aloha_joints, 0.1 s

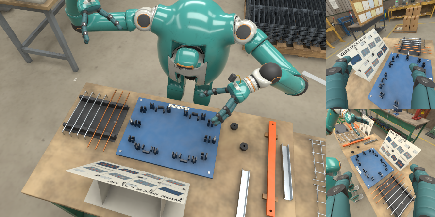R joints 38 82 43 116 -58 101 -92, 310 -313 450, 52 60 -61, 81 -58 12, 126, tips 0 -75 146, 12 74 147, -12 74 147. L joints 49 60 -3 119 -89 66 -108, 482 149 332, 50 -76 -42, -87 -43 -24, 126, tips 0 75 145, 12 -74 147, -12 -74 147. Torso joints 477. Base. Camera 1001 147 1045, -54 -18 -82, -26 96 -4
[0.851, 1.055, -0.044, 2.085, -1.553, 1.160, -1.881, 1.00, 0.000, 0.075, 0.145, 0.012, -0.074, 0.147, -0.012, -0.074, 0.147, 0.667, 1.425, 0.750, 2.027, -1.017, 1.756, -1.602, 1.00, 0.000, -0.075, 0.146, 0.012, 0.074, 0.147, -0.012, 0.074, 0.147, 0.477, 0.000, 0.000, 0.000]

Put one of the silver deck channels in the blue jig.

[0.841, 1.059, -0.051, 2.081, -1.567, 1.159, -1.866, 0.92, 0.000, 0.065, 0.145, 0.012, -0.064, 0.147, -0.012, -0.064, 0.147, 0.692, 1.406, 0.732, 2.042, -1.040, 1.777, -1.571, 0.92, 0.000, -0.065, 0.146, 0.012, 0.064, 0.147, -0.012, 0.064, 0.147, 0.477, 0.000, 0.000, 0.000]
